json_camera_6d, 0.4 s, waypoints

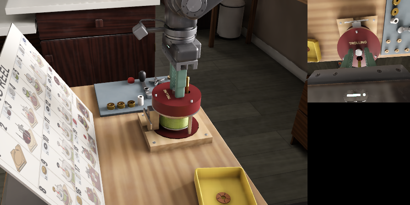R 54 -34 796, -1 85 53, -25 -51 82, 29. Camera 515, 1 -85 -53
{"arm": {"position": [0.054, -0.034, 0.796], "rotation": [-0.968, 0.127, -0.218, -0.252, -0.515, 0.819], "gripper": 0.029}}

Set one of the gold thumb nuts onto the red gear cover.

{"arm": {"position": [0.052, -0.071, 0.775], "rotation": [-0.971, 0.122, -0.207, -0.241, -0.517, 0.822], "gripper": 0.029}}
